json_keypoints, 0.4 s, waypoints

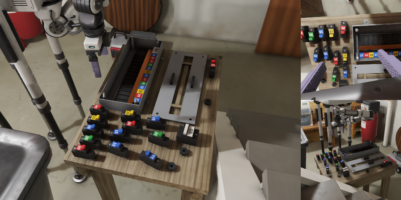R 474 -243 270, 0 0 -100, 0 100 0, 110. Base. Camera 711 -936 856, -7 67 -74, 100 7 -4
{"arm": {"points": [474.5, -242.7, 390.4, 474.4, -307.7, 270.4, 474.4, -177.7, 270.4]}, "base": [0.0, 0.0, 0.000]}

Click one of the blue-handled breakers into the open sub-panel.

{"arm": {"points": [476.2, -248.8, 386.8, 478.8, -313.8, 266.8, 473.6, -183.9, 266.8]}}
